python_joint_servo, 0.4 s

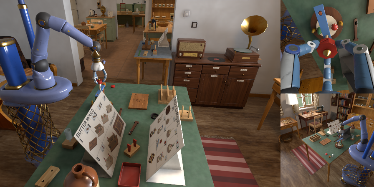R joints 24 21 34 110 -15 53 61, 477 25 240, 1 -1 -100, 72 -70 1, 40, tips 0 -28 147, 24 14 146, -25 14 146. Torso joints 574. Base. Camera 896 -1120 801, -8 87 -49, 99 10 1
arm.servo_j([0.423, 0.365, 0.585, 1.922, -0.262, 0.922, 1.061])
arm.gripper.move(0.040)
arm.move_thumb(0.000, -0.028, 0.147)
arm.move_index(0.024, 0.014, 0.146)
arm.move_middle(-0.025, 0.014, 0.146)
torso.move(0.574)
base.move(0.000, 0.000, 0.000)

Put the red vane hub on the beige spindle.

arm.servo_j([0.442, 0.417, 0.606, 1.924, -0.289, 0.908, 1.113])
arm.gripper.move(0.026)
arm.move_thumb(0.000, -0.016, 0.143)
arm.move_index(0.013, 0.005, 0.141)
arm.move_middle(-0.014, 0.006, 0.142)
